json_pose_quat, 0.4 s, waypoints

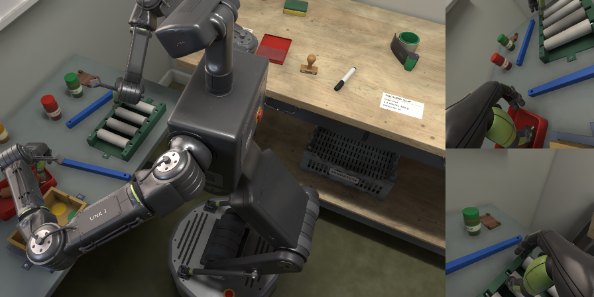R 471 -161 95, 44 6 -90, 29 -95 8, 41, tips 15 19 124, 23 75 126, 6 75 125, -10 40 66, -22 39 60. L 548 171 93, 11 7 -99, -42 91 2, 39, tips 15 -20 124, 24 -74 125, 7 -74 126, -10 -40 65, -22 -38 59. Base. Camera -201 628 1147, 19 -55 -81, -95 -32 0
{"right": {"position": [0.471, -0.161, 0.095], "rotation": [0.006, 0.962, 0.153, 0.226], "gripper": 0.041, "thumb": [0.015, 0.019, 0.124], "index": [0.023, 0.075, 0.126], "middle": [0.006, 0.075, 0.125], "ring": [-0.010, 0.040, 0.066], "little": [-0.022, 0.039, 0.060]}, "left": {"position": [0.548, 0.171, 0.093], "rotation": [0.063, -0.212, 0.975, 0.025], "gripper": 0.039, "thumb": [0.015, -0.020, 0.124], "index": [0.024, -0.074, 0.125], "middle": [0.007, -0.074, 0.126], "ring": [-0.010, -0.040, 0.065], "little": [-0.022, -0.038, 0.059]}, "base": [0.000, 0.000, 0.000]}

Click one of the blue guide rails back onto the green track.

{"right": {"position": [0.507, -0.165, 0.099], "rotation": [-0.024, 0.933, 0.291, 0.210], "thumb": [0.015, 0.018, 0.124], "little": [-0.021, 0.039, 0.059]}, "left": {"position": [0.499, 0.131, 0.098], "rotation": [-0.056, -0.125, 0.991, -0.005], "ring": [-0.010, -0.040, 0.066], "little": [-0.021, -0.038, 0.059]}}
